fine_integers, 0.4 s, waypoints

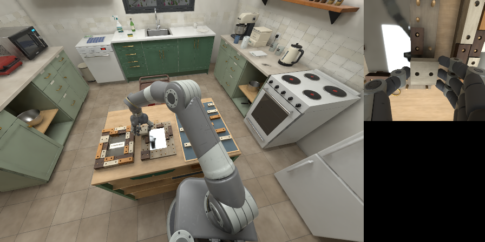R 519 469 69, -1 4 -100, -24 97 4, 54, tips 0 -40 176, 30 37 178, 0 37 178, -30 37 178. Base. Camera 16 160 815, 63 3 -78, 4 -100 0
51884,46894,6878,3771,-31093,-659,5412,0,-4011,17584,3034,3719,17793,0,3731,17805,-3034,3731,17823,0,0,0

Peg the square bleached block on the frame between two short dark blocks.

51652,46727,6695,3776,-31094,-823,3936,0,-3167,17410,3034,3252,17716,0,3263,17728,-3034,3256,17750,-1,0,1
